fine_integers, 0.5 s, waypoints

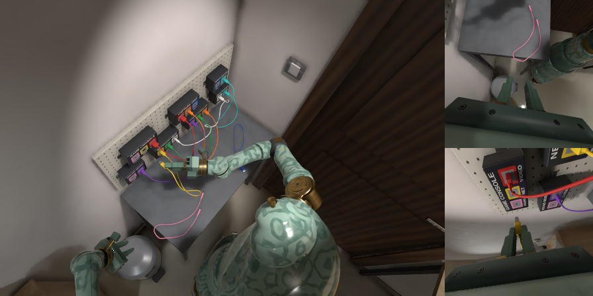R 525 -67 1131, 80 60 -1, 0 -1 -100, 12. L 468 246 992, -9 -49 -86, -98 18 0, 26. Base. Camera 198 195 2103, 19 -42 -89, -80 -58 11
52528,-6664,113060,-14555,7236,-7282,1181,46763,24565,99185,17279,-20714,4617,2577,0,0,0

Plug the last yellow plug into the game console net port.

55963,-7570,113585,-14476,7253,-7321,0,46843,24581,99189,17161,-20764,4603,2577,1,-3,-3
